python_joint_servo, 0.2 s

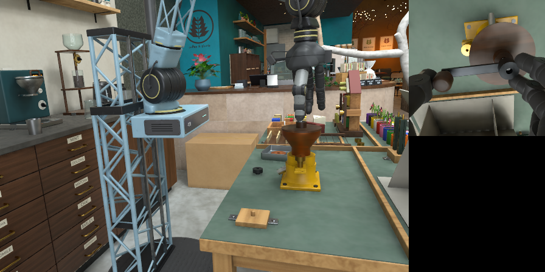R joints 21 17 -4 113 1 50 -103, 576 -237 228, 0 -1 -100, 21 98 -1, 95, tips 0 -64 176, 30 57 178, 0 54 178, -30 102 174. Torso joints 480. Camera 544 -1109 349, -28 94 -21, 96 27 -6
arm.servo_j([0.359, 0.290, -0.078, 1.973, 0.016, 0.875, -1.800])
arm.gripper.move(0.095)
arm.move_thumb(0.000, -0.064, 0.176)
arm.move_index(0.030, 0.057, 0.178)
arm.move_middle(0.000, 0.054, 0.178)
arm.move_ring(-0.030, 0.102, 0.174)
torso.move(0.480)

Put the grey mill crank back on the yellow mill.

arm.servo_j([0.362, 0.303, -0.075, 1.981, 0.019, 0.855, -1.805])
arm.gripper.move(0.080)
arm.move_thumb(0.000, -0.051, 0.176)
arm.move_index(0.030, 0.045, 0.178)
arm.move_middle(0.000, 0.044, 0.178)
arm.move_ring(-0.030, 0.108, 0.170)
